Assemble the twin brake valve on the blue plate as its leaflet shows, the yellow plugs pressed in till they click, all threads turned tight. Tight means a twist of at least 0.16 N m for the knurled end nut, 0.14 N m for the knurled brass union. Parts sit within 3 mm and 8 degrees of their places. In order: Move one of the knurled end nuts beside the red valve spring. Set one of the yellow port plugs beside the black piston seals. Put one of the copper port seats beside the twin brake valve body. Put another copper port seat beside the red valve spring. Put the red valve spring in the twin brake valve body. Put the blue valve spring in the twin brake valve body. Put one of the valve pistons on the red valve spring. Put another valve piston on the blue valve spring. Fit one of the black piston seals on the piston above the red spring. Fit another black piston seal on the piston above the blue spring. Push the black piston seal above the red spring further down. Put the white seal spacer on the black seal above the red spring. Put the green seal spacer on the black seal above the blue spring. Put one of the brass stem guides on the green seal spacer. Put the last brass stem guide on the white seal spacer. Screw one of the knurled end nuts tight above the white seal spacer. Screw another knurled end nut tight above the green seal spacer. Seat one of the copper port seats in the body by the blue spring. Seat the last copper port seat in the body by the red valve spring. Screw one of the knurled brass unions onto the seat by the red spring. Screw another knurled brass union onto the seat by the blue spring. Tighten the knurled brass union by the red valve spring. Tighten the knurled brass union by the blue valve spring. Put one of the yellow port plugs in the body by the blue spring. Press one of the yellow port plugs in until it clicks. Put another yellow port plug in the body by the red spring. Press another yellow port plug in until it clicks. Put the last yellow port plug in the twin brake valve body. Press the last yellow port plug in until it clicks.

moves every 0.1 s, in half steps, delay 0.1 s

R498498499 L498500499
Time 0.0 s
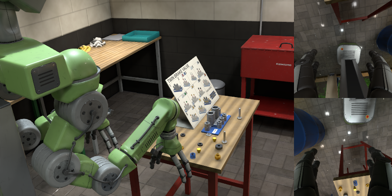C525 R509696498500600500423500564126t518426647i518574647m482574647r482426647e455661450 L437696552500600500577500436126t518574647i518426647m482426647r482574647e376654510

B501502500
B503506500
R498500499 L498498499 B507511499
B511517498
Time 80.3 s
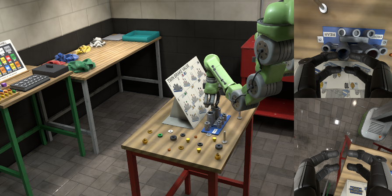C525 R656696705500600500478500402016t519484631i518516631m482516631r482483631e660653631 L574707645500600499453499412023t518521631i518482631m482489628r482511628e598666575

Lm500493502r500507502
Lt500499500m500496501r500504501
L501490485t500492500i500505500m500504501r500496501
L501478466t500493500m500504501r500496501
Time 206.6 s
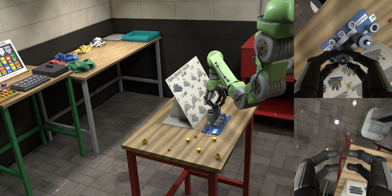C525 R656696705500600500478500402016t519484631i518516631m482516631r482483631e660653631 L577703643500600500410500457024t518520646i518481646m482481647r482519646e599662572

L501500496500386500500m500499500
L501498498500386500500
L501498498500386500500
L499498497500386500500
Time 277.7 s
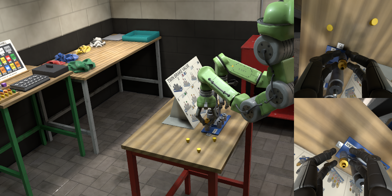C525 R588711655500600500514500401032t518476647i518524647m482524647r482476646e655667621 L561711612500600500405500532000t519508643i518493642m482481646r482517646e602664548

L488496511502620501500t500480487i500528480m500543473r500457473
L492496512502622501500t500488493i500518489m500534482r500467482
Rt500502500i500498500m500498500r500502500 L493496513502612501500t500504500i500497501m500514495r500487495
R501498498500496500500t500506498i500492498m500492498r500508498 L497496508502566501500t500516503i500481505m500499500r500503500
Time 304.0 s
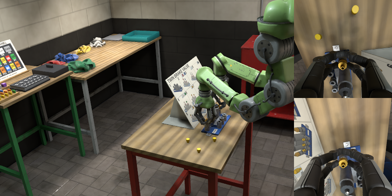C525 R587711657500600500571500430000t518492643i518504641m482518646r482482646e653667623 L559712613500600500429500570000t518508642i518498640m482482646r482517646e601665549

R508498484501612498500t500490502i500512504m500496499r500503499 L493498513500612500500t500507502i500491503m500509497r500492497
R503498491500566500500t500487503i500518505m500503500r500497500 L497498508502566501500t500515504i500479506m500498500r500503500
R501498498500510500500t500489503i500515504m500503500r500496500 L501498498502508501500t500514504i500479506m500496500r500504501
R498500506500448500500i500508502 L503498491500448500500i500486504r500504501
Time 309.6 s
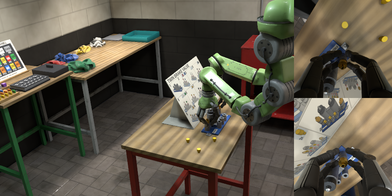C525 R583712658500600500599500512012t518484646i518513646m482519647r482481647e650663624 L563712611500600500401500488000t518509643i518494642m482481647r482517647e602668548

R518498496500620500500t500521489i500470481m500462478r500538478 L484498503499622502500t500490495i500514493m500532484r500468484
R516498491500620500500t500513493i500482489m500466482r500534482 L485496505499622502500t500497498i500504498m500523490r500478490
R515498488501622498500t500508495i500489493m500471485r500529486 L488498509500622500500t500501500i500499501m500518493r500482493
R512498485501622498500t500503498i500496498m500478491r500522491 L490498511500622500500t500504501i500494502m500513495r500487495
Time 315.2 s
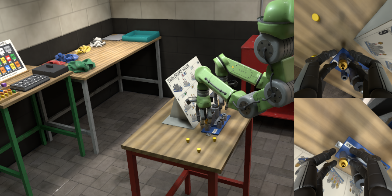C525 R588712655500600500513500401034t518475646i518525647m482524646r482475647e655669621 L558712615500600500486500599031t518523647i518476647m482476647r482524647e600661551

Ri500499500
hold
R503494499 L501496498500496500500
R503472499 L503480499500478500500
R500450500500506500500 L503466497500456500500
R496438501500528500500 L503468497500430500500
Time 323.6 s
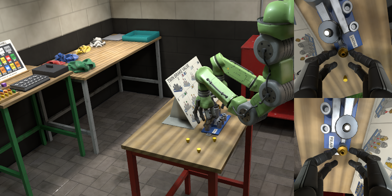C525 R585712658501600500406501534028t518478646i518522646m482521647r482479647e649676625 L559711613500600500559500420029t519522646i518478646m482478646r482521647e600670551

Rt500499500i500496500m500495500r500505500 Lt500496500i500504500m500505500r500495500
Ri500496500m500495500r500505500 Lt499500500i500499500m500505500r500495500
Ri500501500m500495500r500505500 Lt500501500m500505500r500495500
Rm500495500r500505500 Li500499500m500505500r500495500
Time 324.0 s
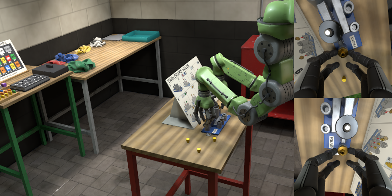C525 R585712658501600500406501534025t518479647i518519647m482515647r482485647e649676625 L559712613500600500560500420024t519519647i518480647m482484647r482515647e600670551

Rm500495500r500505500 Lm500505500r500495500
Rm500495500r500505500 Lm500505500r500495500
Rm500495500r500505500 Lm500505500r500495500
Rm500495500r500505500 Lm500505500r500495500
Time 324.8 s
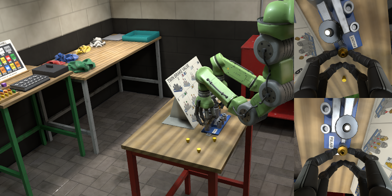C525 R585712658501600500406501534021t518481646i518518646m482505646r482495646e649676625 L559712613500600500560500420022t519518646i518481645m482494646r482505646e600670551

Rt500527486i500463478m500462473r500538472 Lr500458464
Rt500534481i500455469m500455462r500545462
R501498496499502502500
R501498496499506502500 L498498499500504500500
R501496496500510500500 L498498499500510500500t499469482i500542473m500539469r500460468
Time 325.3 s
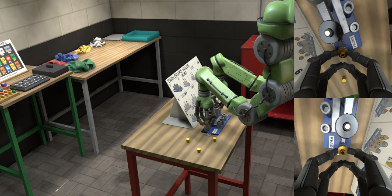C525 R586712659500600500406500535018t518483645i518517645m482504645r482495646e649677625 L559712613500600500560500420019t519517646i518482645m482495645r482504645e600670551

R502496494500518500500e502494501 L497496501502518501500t499475487i500535481m500533477r500467476
R504498495500526500500 L497498501502526501500t499471485i500539477m500537473r500463472
R504496495500528500500 L496498501500530500500t499468482i500543473m500540468r500460467
R504496495502528501500 L497498503500528500500t499467480i500545470m500542465r500458464
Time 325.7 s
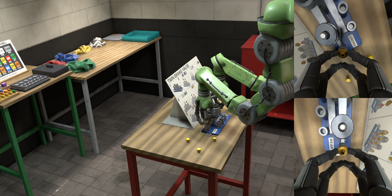C525 R586712658500600500412501548018t518483645i518517645m482504645r482495646e649676624 L559712613500600500548500412019t519517646i518482645m482495645r482504645e600669551

R503498497500518500500 L499498502500518500500
Li500544471r500458465
hold
Re505490498
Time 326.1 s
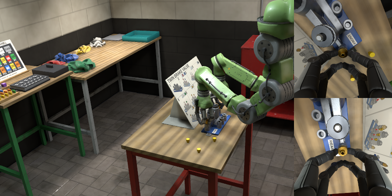C525 R586712658501600500418501557018t517483645i518517645m482504645r482495646e650676624 L558712614500600500538499408018t519516645i518482645m482495645r482504645e599668552

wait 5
R501496498
hold
R500496500
hold
Ri499456470
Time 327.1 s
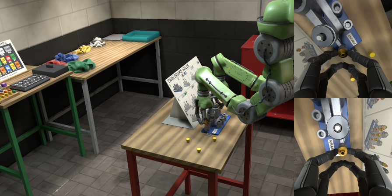C525 R586712658501600500418501557018t517482645i518517645m482504645r482495646e650676624 L558712614500600500538500408018t519516645i518482645m482495645r482504645e599668552

Ri499456470
Rt501517492i499475488m500474484r500526484 Lt500482492i500525489m500524486r500476485
Rt500501500i500499500m500499500r500501500e505490498 L500496500t500499500i500501500m500501500r500499500
Rt500499500i500501500m500501500r500499500 Lt500501500i500499500m500499500r500501500
Rt500499500i500501500m500501500r500499500 Lt500501500i500499500r500501500
Rt500499499i500502499m500501499r500499499 Lt500501499i500499499m500499499r500501499
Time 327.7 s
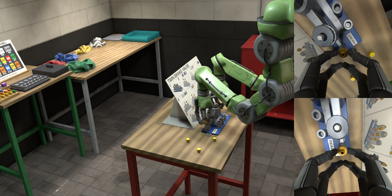C525 R586711658501600500418501557022t517480646i518518646m482506647r482493647e650675624 L558711614500600500538500408023t519519646i518481646m482493646r482506646e599668552

Rt500499499m500501499r500499499 Lt500501499i500498499m500498499r500501499
Rt501493500i500507500m500510500r500490500 Lt499506499i500493500m500489500r500511500
Rt501492501i500506501m500516500r500484500 Lt499508500i500493501m500485501r500515501
Rt501495501i500503501 Lt500505501i500496501r500514501
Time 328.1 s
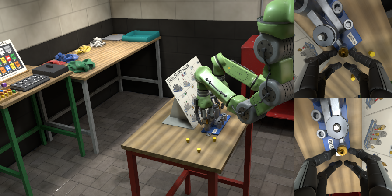C525 R586711658501600500418501557032t518475645i518522645m482512646r482488646e650675624 L558711614500600500538500407032t519524645i518476645m482487645r482512645e599668552

Rt500500501i500500501m500508501 Lt500500501i500500501r500508501
Rt500503501m500504501 Lt500497501i500502501m500497501
Rt500504500
Lt500498500r500501500
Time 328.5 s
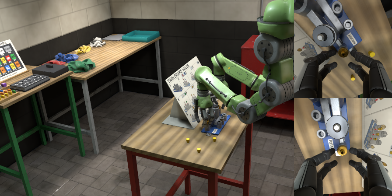C525 R586711658501600500418501557034t518474647i518524646m482523647r482477646e650675624 L558711614500600500538500407034t518525647i518475647m482477646r482523646e599668552

hold
hold
R504474501 L501476496502500501500i500501500m500501500r500499500
R507450509500498500500 L500454494502502501500t500491497i500513496m500513496r500487496
R518440532502490501500 L493444485499512502500t500498500i500503500m500502500r500498500
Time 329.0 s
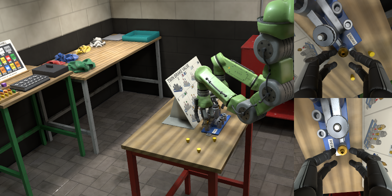C525 R586710658501600500418501557032t518476646i518524646m482524647r482476646e650674624 L558710614500600500538500407032t518524647i518476647m482477647r482524646e599668552

R533442556500484500500 L482448472499522502500t500494499i500509498m500509498r500491498
R543456577500480500500 L467480456500536500500t500485494i500522491m500521491r500479491
R547474589500476500500 L454516443500550500500t500501501i500497501m500496501r500503501
R549486594502474501500 L449542435498556499500t500507503
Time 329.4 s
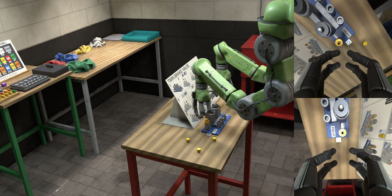C525 R593698669500600499412501548032t518476646i518524646m482524647r482476646e650663627 L554701608499600501522501403008t518514644i518490643m482490643r482510643e598663550

R548490593502474501500 L449552435498556499500
R543492583503478499500 L455552442499548502500r500506502
R539492569503482499500 L464544451501540503500
R529492549502486501500 L478532467499528502500
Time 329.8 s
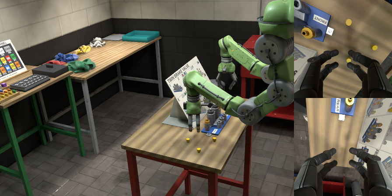C525 R603696689500600499405500531032t518476646i518524646m482524647r482476646e649660633 L543711595500600500483501401024t518520647i518481646m482480646r482520646e598666545

R517494529502492501500 L488520481499514502500
R508496513 L494508492499506502500
hold
hold
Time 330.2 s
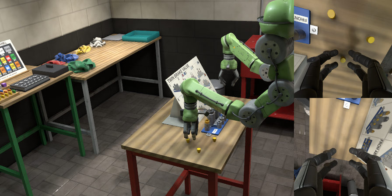C525 R607696696500600500403500525032t518476646i518524646m482524647r482476646e648658637 L539716591500600501469500405025t518520647i518480646m482479646r482520647e599667543

hold
L503500499
hold
hold
hold
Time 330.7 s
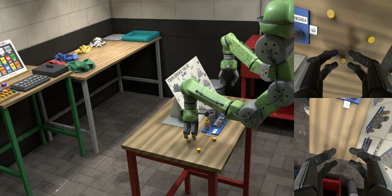C525 R607696696500600500403500525032t518476646i518524646m482524647r482476646e648658637 L539716591499600500469500405025t518520647i518480646m482479646r482520647e599667543

L503516499
L503530499t500497500i500502500m500502500r500497500
L503530499t500494500i500505500m500504500r500495500
L503522497m500504500r500495500
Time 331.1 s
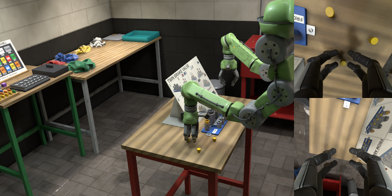C525 R607696696500600500403500525032t518476646i518524646m482524647r482476646e648658637 L539720591500600500469500405022t518519647i518481646m482480646r482519647e599668543

L503512499t500494500i500505500m500504500r500495500
L501502498i500504500m500504500r500496500
Lt500498500i500503500m500501500r500499500
Lt500497499i500504499m500505499r500495498
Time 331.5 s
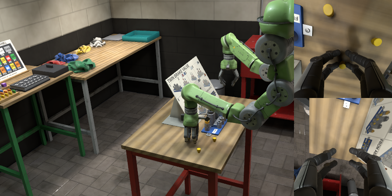C525 R607696696500600500403500525032t518476646i518524646m482524647r482476646e648658637 L539723591499600500469500405010t518512647i518487647m482483647r482515647e599669543

L501494498t500500499i500501500m500505500r500497499
L501474498t500501500m500506500r500496500
L502448501m500506499
L514422509m500507498r500495499
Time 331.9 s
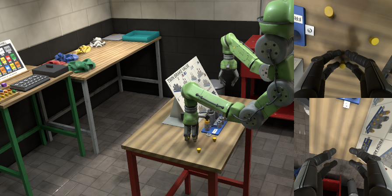C525 R607696696500600500403500525032t518476646i518524646m482524647r482476646e648658637 L539719591499600500469500405008t518512646i518488646m482485648r482515648e599669543

L527408520r500494498
L548418538m500507498r500493498
L567438556499502497500r500493497
L578458566m500508497r500492497
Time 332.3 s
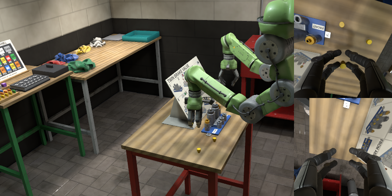C525 R607696696500600500403500525032t518476646i518524646m482524647r482476646e648658637 L547702597499600500469500405008t518512647i518488646m482485648r482515648e599663544

L583472570501502498500
L585478571501502498500m500509497r500491497
L585476571501502498500
L585478571501502498500m500510496r500490496
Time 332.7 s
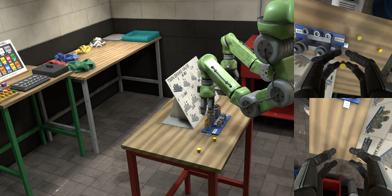C525 R607696697500600500403500525032t518476646i518524646m482524647r482476646e648658637 L564695612499600500468500405008t518512647i518488646m482485648r482515648e601660549

L585478571503504499500
L585480571m500511496r500489496
L584488568
L572516560501502498500r500488495
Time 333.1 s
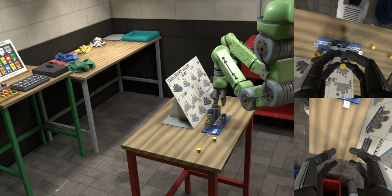C525 R607696696500600500403500525032t518476646i518524646m482524647r482476646e648658637 L583691628499600500466500406008t518512647i518488646m482486647r482515647e604657558

L558548546m500512495
L533570527
L514574509m500513495r500487495
L503560499
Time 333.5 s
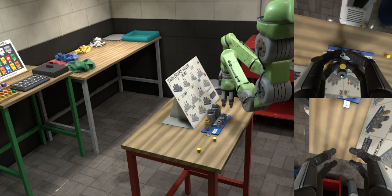C525 R607696697500600500403500525032t518476646i518524646m482524647r482476646e648658637 L593702637500600499465499406008t518512647i518488646m482486647r482515647e606663565

L499538496r500486494
R501498496 L499516497m500514494
Lr500485494
hold
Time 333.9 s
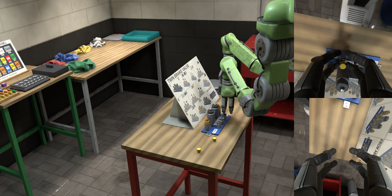C525 R607696696500600500403500525032t518476646i518524646m482524647r482476646e648658637 L593709637500600500465500406008t518512647i518488646m482486647r482514647e606668564

Lm500515494r500485494
Lr500484494
hold
Lm500516493r500483493
hold
Lm500517493e502462488
Lr500482493e502462488
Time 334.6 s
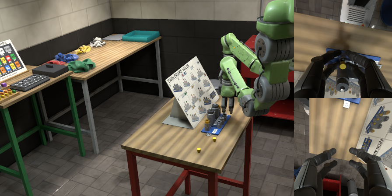C525 R607696697500600500403500525032t518476646i518524646m482524647r482476646e648658637 L593709637500600500465500406008t518512647i518488646m482486647r482514647e606668564

hold
Lm500518492r500481492
L501500496
L501508496
L503518497m500519492r500480492
L503518497r500480491
L501512496t500503500i500497500m500516492r500483492
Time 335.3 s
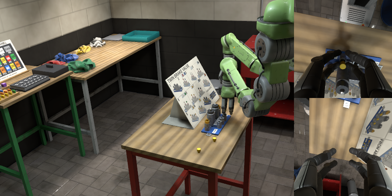C525 R607696697500600500403500525032t518476646i518524646m482524647r482476646e648658637 L594711637500600500465500406008t518512647i518488646m482486647r482514647e606669563

L501510496500498500500t500506500i500493500m500512493r500487492
L500506500500496500500m500511493
Lm500510494r500489493
Lr500489494
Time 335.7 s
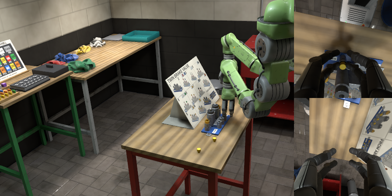C525 R607696697500600500403500525032t518476646i518524646m482524647r482476646e648659637 L594713637500600500466500406019t518517647i518483646m482486645r482514645e607669563

Lm500508496r500490495
Lm500507497r500490496
Lr500491497
Lm500507498r500492498
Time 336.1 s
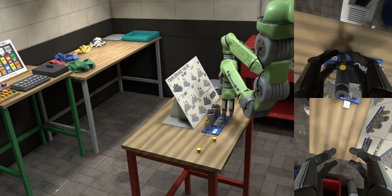C525 R607696696500600500403500525032t518476646i518524646m482524647r482476646e648658637 L594713637500600500467500406021t518518647i518481646m482485644r482514644e607669563

Lm500506498r500493498
Lm500505499r500493499
Lr500494499
Lm500504500r500495499
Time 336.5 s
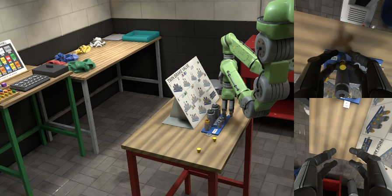C525 R607696697500600500403500525032t518476646i518524646m482524647r482476646e648658637 L594713637500600500467500406021t518518647i518481646m482485645r482515645e607669563

Lm500503500r500495499
Lr500496499
Lm500502499
Lm500501500r500497499
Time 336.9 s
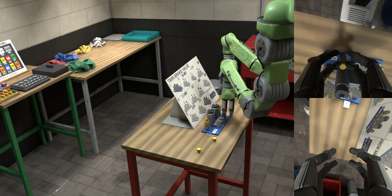C525 R607696696500600500403500525032t518476646i518524646m482524647r482476646e648658637 L594713637500600500467500406021t518518647i518481646m482485646r482515646e607669563

hold
Lm500501500r500498499
Lm500499500r500498500
Lr500499500
